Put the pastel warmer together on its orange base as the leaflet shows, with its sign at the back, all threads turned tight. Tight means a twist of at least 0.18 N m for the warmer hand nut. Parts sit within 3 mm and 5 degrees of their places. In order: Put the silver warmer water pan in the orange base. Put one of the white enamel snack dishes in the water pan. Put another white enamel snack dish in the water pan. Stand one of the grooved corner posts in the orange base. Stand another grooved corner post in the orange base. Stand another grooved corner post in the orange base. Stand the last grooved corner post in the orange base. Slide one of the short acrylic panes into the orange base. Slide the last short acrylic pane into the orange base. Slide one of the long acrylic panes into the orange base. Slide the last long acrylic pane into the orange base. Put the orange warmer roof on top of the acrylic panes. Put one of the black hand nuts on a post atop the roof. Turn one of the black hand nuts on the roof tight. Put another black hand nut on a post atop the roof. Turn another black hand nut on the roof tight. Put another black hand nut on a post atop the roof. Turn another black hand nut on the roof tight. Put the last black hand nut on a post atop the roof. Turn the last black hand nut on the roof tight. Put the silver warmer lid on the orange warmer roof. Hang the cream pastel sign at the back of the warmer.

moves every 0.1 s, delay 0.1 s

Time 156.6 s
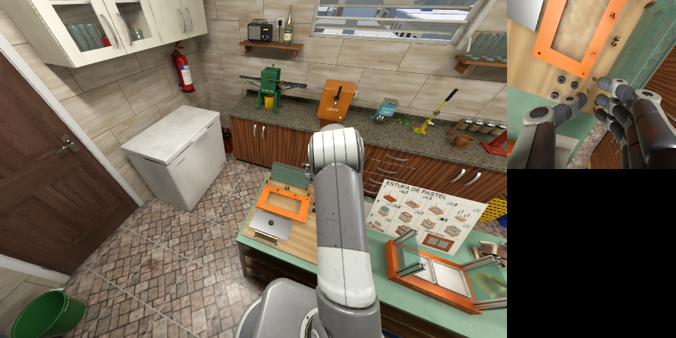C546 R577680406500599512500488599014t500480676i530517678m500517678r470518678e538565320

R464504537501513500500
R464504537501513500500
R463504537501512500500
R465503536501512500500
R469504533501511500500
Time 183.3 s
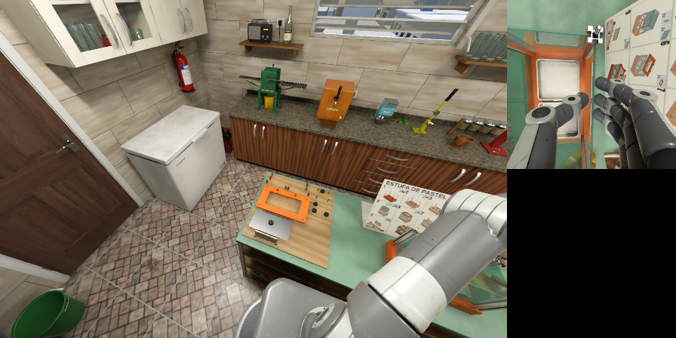C546 R699685319484596522543487589011t500482676i530516678m500516678r470516678e619583291

hold
Ri500501500
hold
hold
R499487500
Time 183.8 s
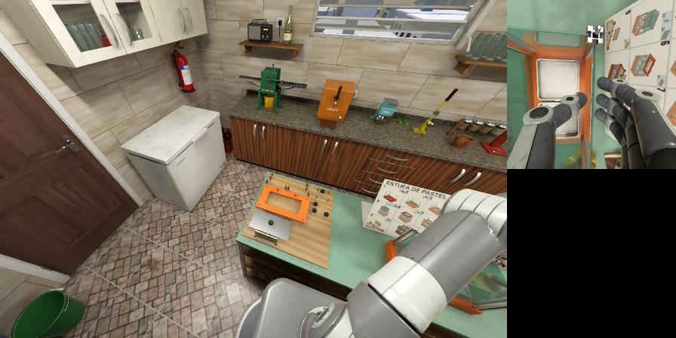C546 R699685319484596522543487589014t500481676i530517678m500518678r470517678e619583291

R498473501
R491466503
R481468507499500500500t500495500i500504500m500504500r500504500
R468475513t500487500i500513500m500512500r500513500
R457483517498499499500t500484500i500516500m500516500r500516500e462468514
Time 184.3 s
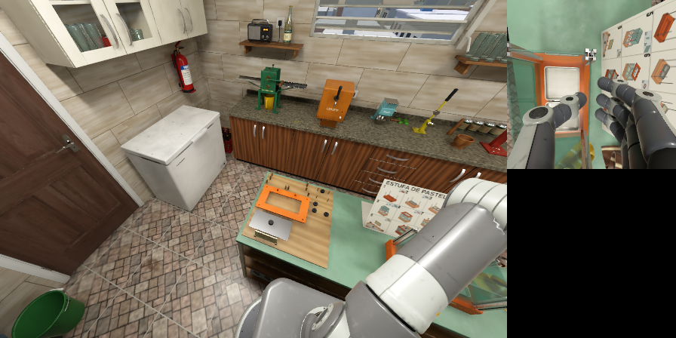C546 R691670322485596522543487589021t500477676i530521678m500521678r470521678e609570292

R451489519497499499500e458470516
R449493519497499499500t500492500e459472512
R451499518e462477509
R452503518498499500500
R453509518497499499500
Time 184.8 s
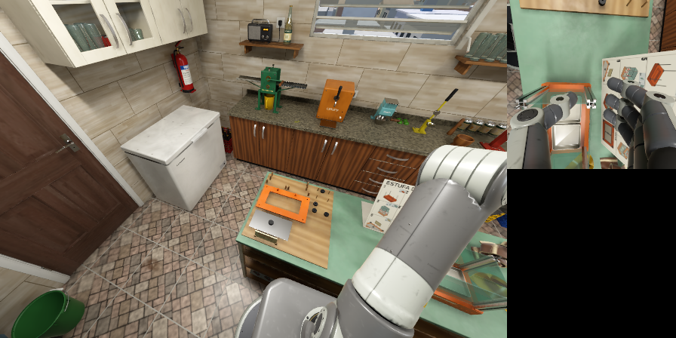C546 R664667332487597518541489590047t500464676i530534678m500534678r470534678e588555298

R453515519497500499500
R452518519498500499500
R452518518498499499500
R452517518498499499500e471495509
R452517518498499499500e470497510
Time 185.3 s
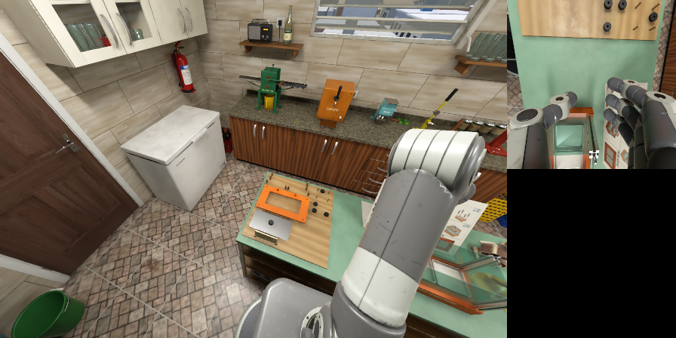C546 R638677342489598514540491591047t500464676i530534678m500534678r470534678e571550302

R452517519498499499500
R452517519498500499500
R452517518498500499500
R451518518498499499500
R451518518498499498500e470505510
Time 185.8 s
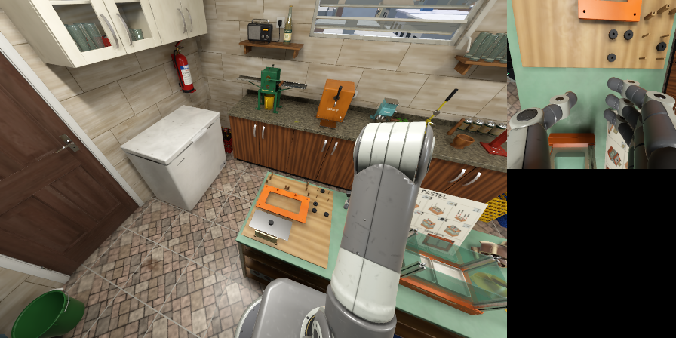C546 R611686352491599510539494592047t500464676i530534678m500534678r470534678e556550306

R451518518498499498500e468506510
R451517518498500499500e470507510
R452517518498500499500e471509509
R453518518499499499500e470510509
R452518518499499499500e469512509
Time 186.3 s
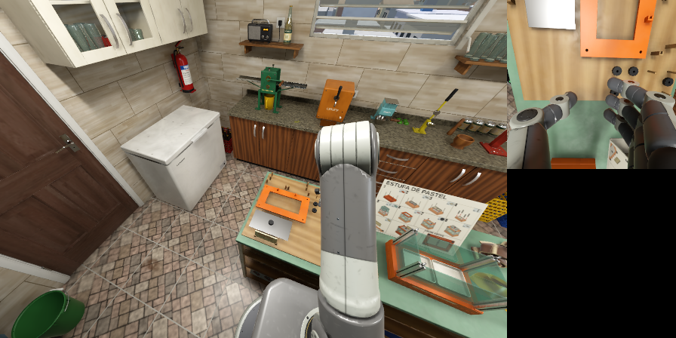C546 R585696361494600507538496592047t500464676i530534678m500534678r470534678e539555312

R451517518498500498500e468513508
R452518518498500498500e468515507
R452518519499499499500e468517506
R452517518499499499500
R452517518498499499500
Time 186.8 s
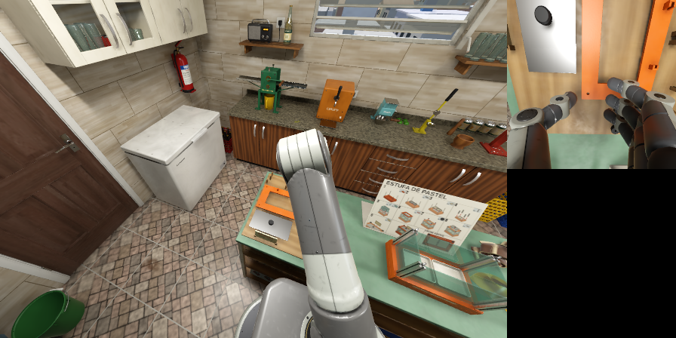C546 R558706371497600503537498593047t500464676i530534678m500534678r470534678e521563315

R453517517498499499500
R457516516499500499500
R462514514500500499500
R470511511500499499500
R479507508e484512500
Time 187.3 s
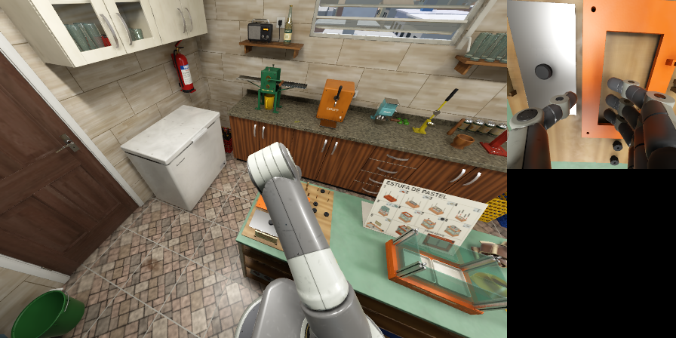C546 R536714379500600500537500593047t500464676i530534678m500534678r470534678e507574317

R490504504500500500500e490507500
R497501501e498502500
hold
hold
R501506500
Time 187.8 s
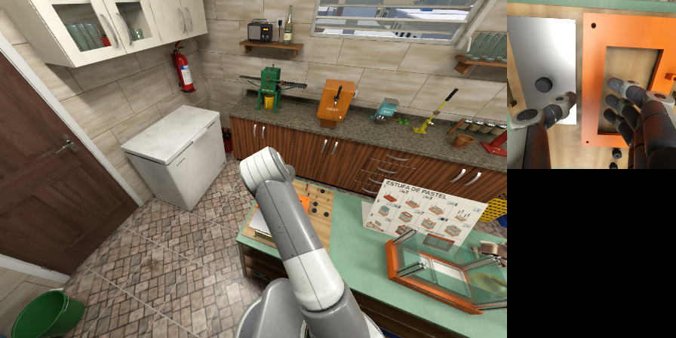C546 R533715380500600500537500593047t500464676i530534678m500534678r470534678e504576317

R502513501
R502516501
R500514501
R500511501
R501507502500500500500
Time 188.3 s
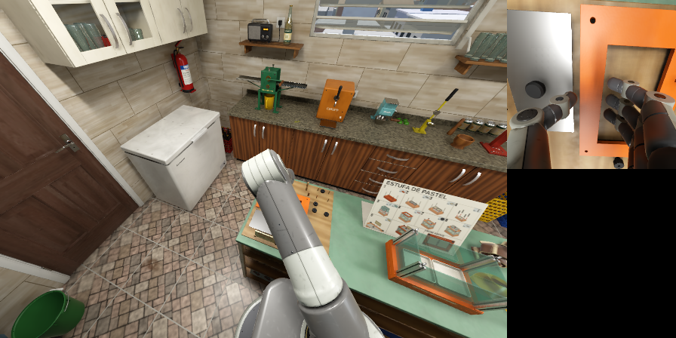C546 R533722381500600500537500593047t500464676i530534678m500534678r470534678e505580320

R502504504
R503502506
R503501508
R503501508
R503503505t500503500
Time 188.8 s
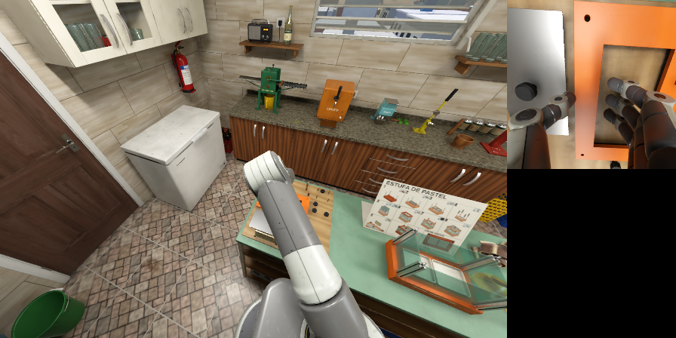C546 R535723384500600499537501593049t500462676i530534678m500534678r470534678e506583322

R502504502
R501506500
R500506500t500501500i500497500m500496500r500497500
R499505498t500507498i500497499m500496499r500496499
R498502496t500515496i500492498m500492498r500492498
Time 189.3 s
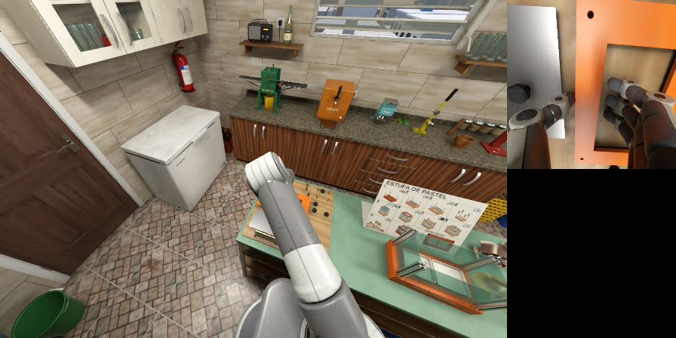C546 R535726384500600500537500593047t500462676i530532678m500532678r470532678e507584323

R498502495t500524493i500489497m500489497r500489497
R499501498t500520494i500491498
Rt500514497i500491499m500492499r500493499
Rt500512497
Rt500521493i500487497m500488497r500489497
R500500500499500501500t500524491i500486496m500487496r500488496
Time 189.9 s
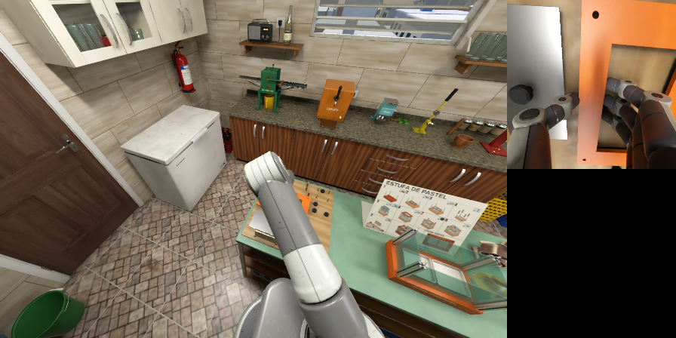C546 R534726383500600500537500593036t500469675i530529677m500528677r470527677e506584322

R501497500496500504500t500526491i500485496m500486497r500487497
R501494500494500507500
R502493500492500511500i500485496r500487497
R502494499492500514500
R502496499492501515500
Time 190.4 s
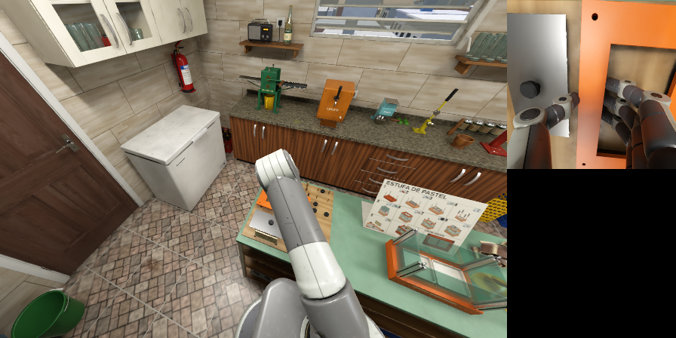C546 R535724383485598490536515592035t500469675i530528678m500528678r470527677e517584327

R502496499493502515500
R502495499495502514500
R502495499497502512500t500524491m500485496r500492498
R501497499498502507500t500521492m500486496r500495499
Rt500519493r500498499
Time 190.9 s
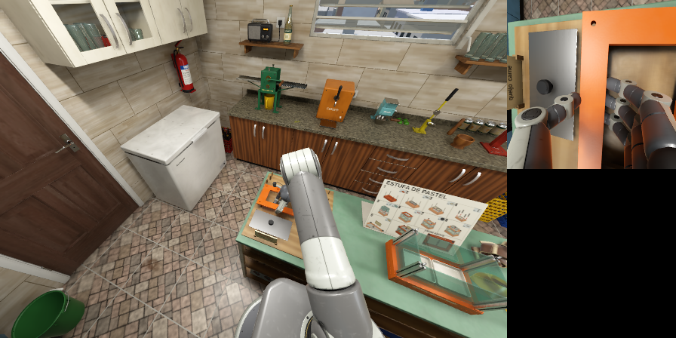C546 R535722382464592483535530589032t500472675i530530678m500528678r470521676e532587331

Rt500517494m500488496
R500499500500499500500t500516495i500485496r500499500
Rt500515495r500499500
Rm500489496
R500498500500500500500t500511496i500489497m500492497r500500499
R499496502497503499500t500504499i500496499m500497499r500499500e494503500
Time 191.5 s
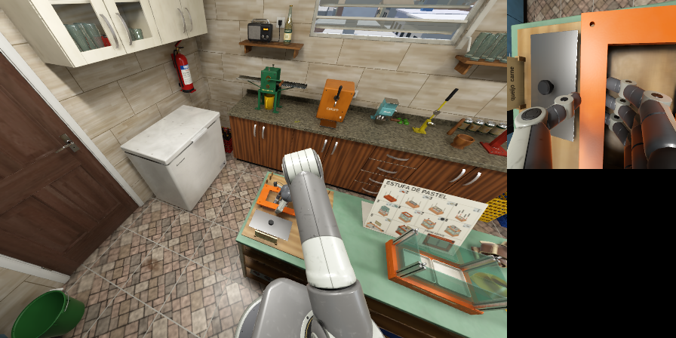C546 R535722382463591483534531589032t500472675i530530678m500528678r470522677e532588332

R498494504493506498500t500499500i500501500m500501500r500501500e492508502
R497496505487502497500e495523507
R499498505481497496500e499539511
R499500504481496494500
R499500504483496493500
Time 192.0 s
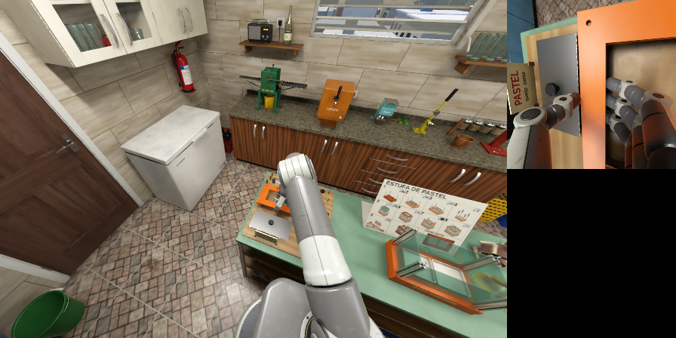C546 R534721384468587463538548579036t500470675i530531678m500530678r470525678e530603335

R499500502484495494500i500499500r500496499
R499500501486493496500i500498500
R500500500489490499500r500494498
R500499499491488501500t500501500
R501498499493492505500i500499500r500493498
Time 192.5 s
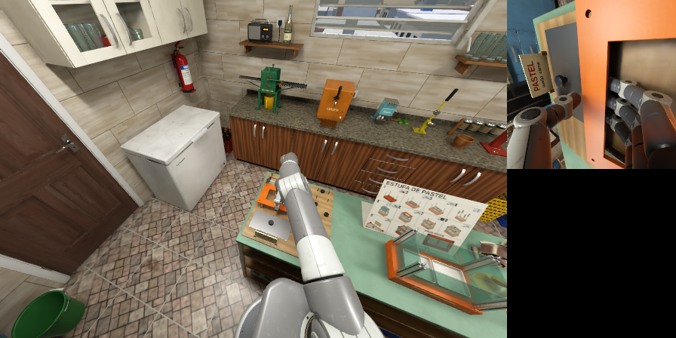C546 R534721384482577438532564570035t500471675i530530678m500529678r470526678e536628338

R501497500495498509500r500493498
R502497500498501507500
R501498499499501503500r500493497
hold
Rr500493497
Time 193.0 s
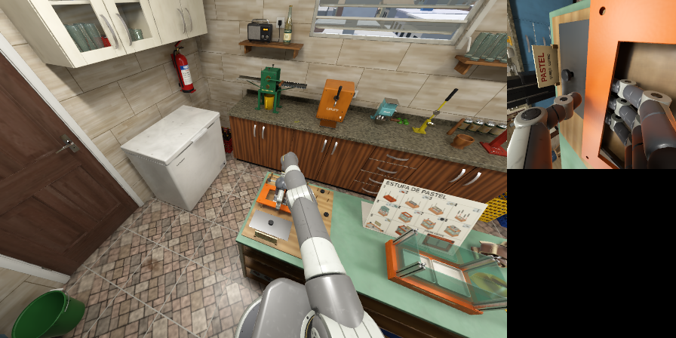C546 R535720384477571433523571567034t500471675i530529678m500529678r470524677e544638337

hold
R500499500t500500501i500498500m500497500r500500501
R501499501499500500500t500502501i500490500m500495500r500503502
R500500501499501500500t500503501m500495500r500503502e516534494
R500501500499501500500t500504501i500501500m500499500r500501500e514528492
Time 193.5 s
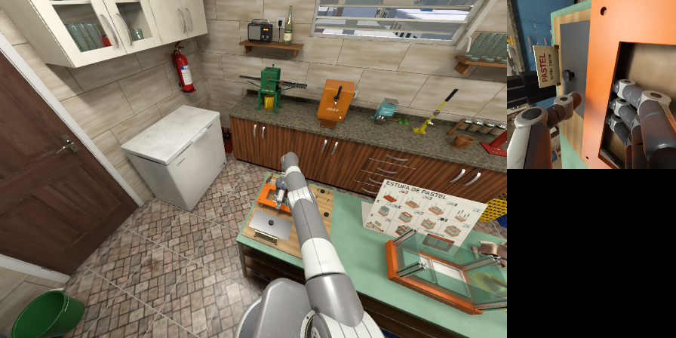C546 R535720384477570433523571566031t500472675i530525678m500526678r470526678e547645336

Rt500504501i500503500e507513496
Rt500505500
Rt500503499i500495499m500496499r500497499
Rt500510496i500489498m500491498r500492498
Rt500518492i500485496m500486496r500487497
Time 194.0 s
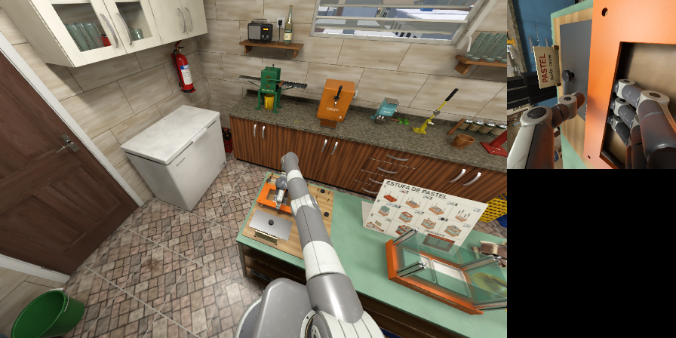C546 R534720384477570432523572566026t500477676i530526679m500527678r470527678e549648335

Rt500523489i500484495m500484495r500485496
Rt500516492i500488496m500489496r500489497
R502497501t500513495i500488497m500488497r500488497e494487504
R502497499t500510497i500491498m500490498e486466509
R497498496t500509497m500491498r500489497e482456510
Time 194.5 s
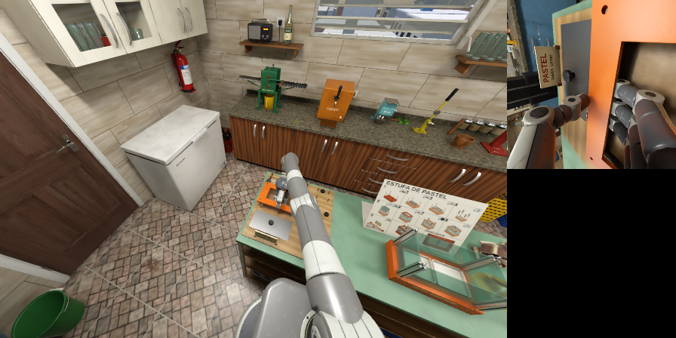C546 R535720383476568431523573565012t500486672i530519677m500520677r470522677e546642336

R493499494501500500500t500509497i500493498r500490497
R494499493500500500500t500511495i500491497r500490496
R497498493499500500500t500515494i500489496m500489496r500488496
R498498494498500500500t500515493
R498498497t500516493i500487496m500487496r500487496
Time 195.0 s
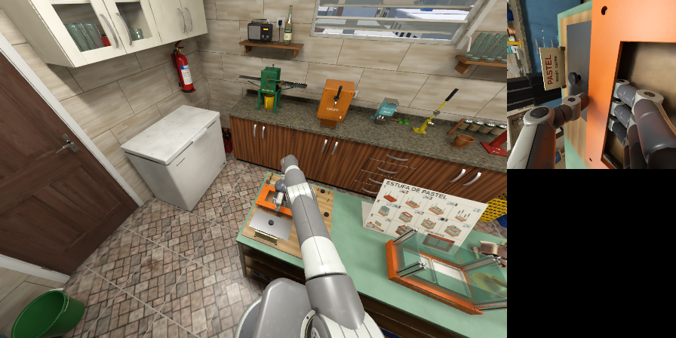C546 R532720378475566429522575562011t500486672i530519677m500520677r470521677e542633338

R499499499
R500497500502500499500m500488496
R501496500503500498500
R500494501506500496500t500514494i500489496m500489496r500489496
R499492501508500495500
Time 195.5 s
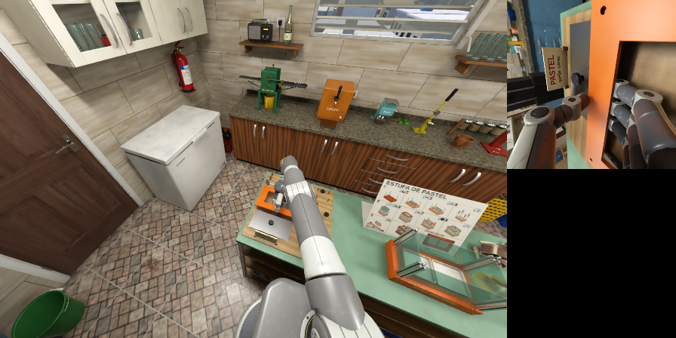C546 R532719377476566429523575562010t500486673i530518677m500519677r470520677e539627338

R499490500509500494500
R500489500509500494500t500513495i500490497m500490496
R500491500508499495500
R500493500506499496500
hold
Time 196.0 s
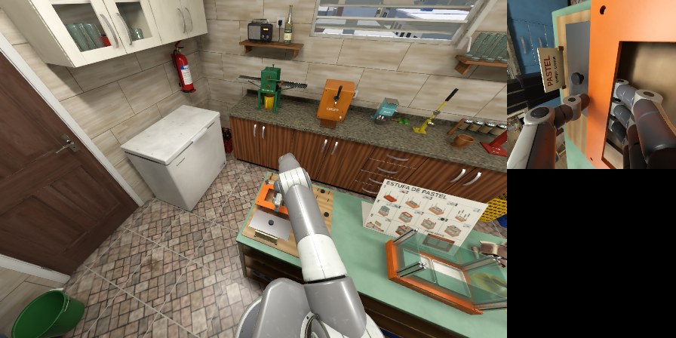C546 R531716376481576438528565571010t500485673i530518677m500519677r470520677e531610337

R500497501502500499500t500512496r500489496
R500498501502500499500m500490497
Rt500511496
Ri500491497
R501497500503500498500
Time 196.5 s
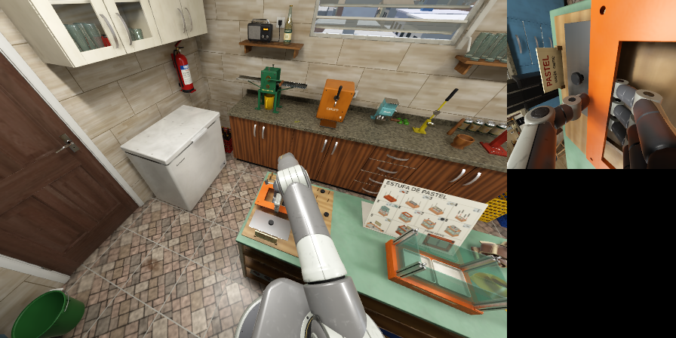C546 R531716377482577439528564572010t500485673i530518677m500519678r470520678e531609337

R503490499t500509497m500491497r500490496
R507481496502500499500
R517480489i500492497
R528482483
R536482478
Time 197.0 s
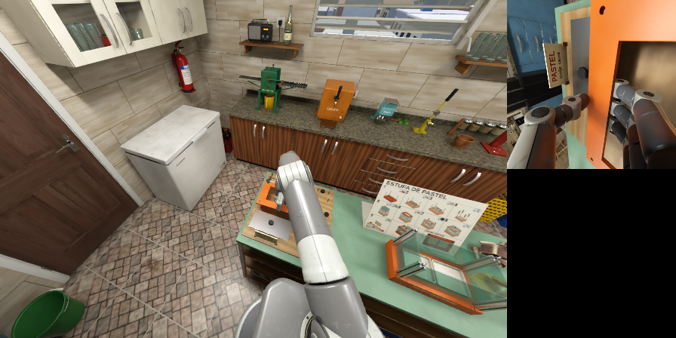C546 R537710373482578439528563572011t500485673i530518677m500519678r470520678e532599335

R539481475501501499500
R540480474
R541480474t500508497
R541480474501500499500
R540480473
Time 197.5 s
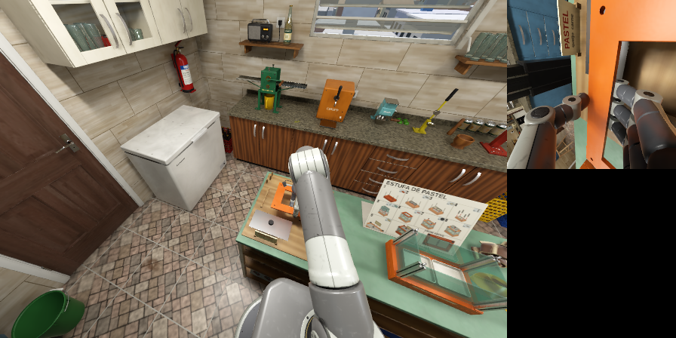C546 R558700359481577440529563572011t500485673i530518677m500519678r470520678e540583330

R541480473
R541480474501501499500
R540480474
R540480474e514486493
R540480474500500499500e514488493
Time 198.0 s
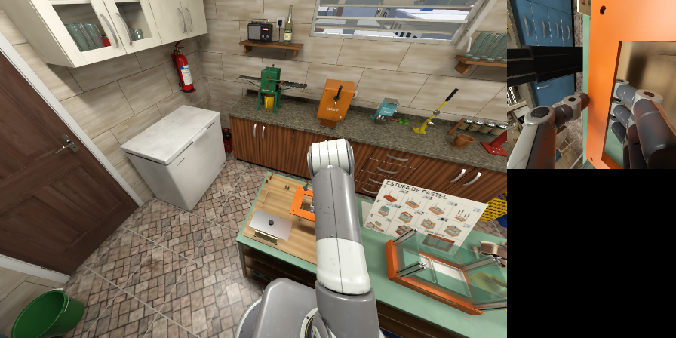C546 R580690344480577440530564571011t500485673i530518677m500519678r470520678e549573325

R540480474
R540480474
R540480473
R540480474501501499500
R540481474
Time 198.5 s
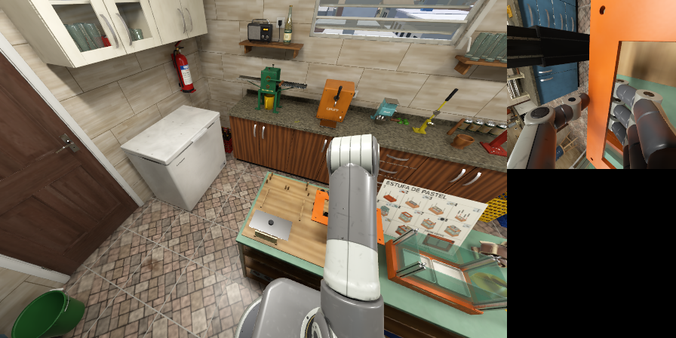C546 R602680330479576439530565570011t500485673i530518677m500519678r470520678e559566320

R540481474
R540481473
R540484473501500499500e518497493
R541486473501501499500
R542489473
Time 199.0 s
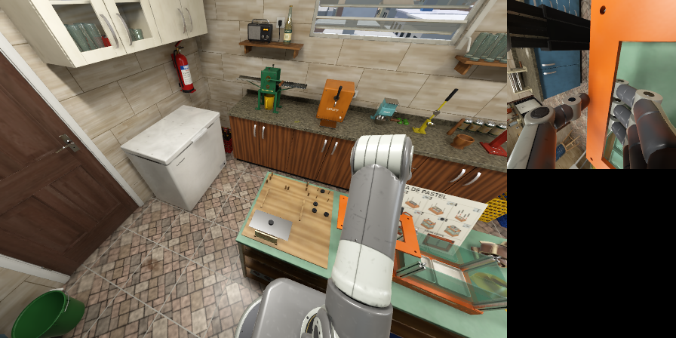C546 R624672315478576439530565570011t500485673i530518677m500519678r470520678e571564315

R542490472
R542491472
R542491472501501499500
R542492472
R542492472t500507498r500489496
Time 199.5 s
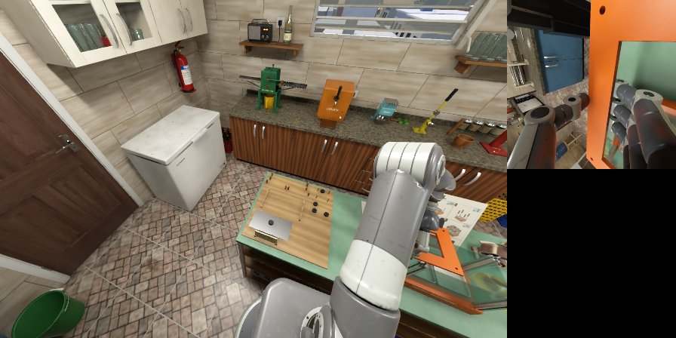C546 R647668299476575439531566569011t500485673i530518677m500519678r470520678e585567311

R542491472501500498500
R541492473
R536493476
R530494480e519510494
R523494485501500499500e516510496
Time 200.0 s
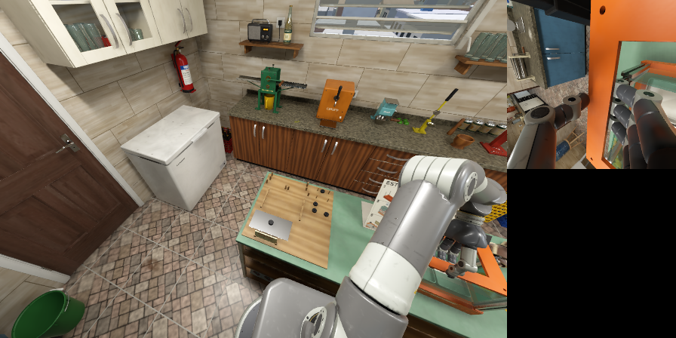C546 R669665285476575438531566568011t500485673i530518677m500519678r470520678e599573306

R516495490e512505495
R509496494502500498500t500506498i500493498r500489495e505499496
Re500497498
hold
hold
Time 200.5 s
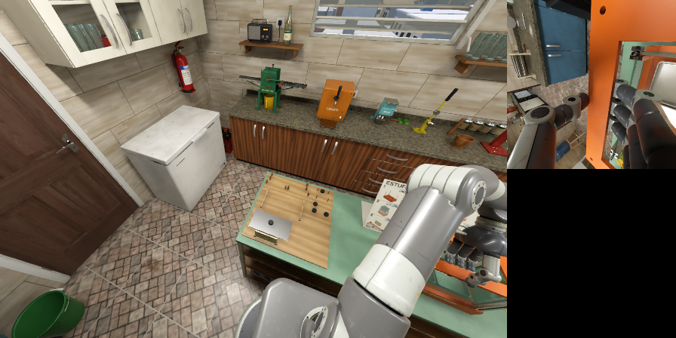C546 R675663281475575438531567568011t500485673i530518678m500519678r470520677e602575305

R500498501
hold
R504499501
R512502501
R519505501
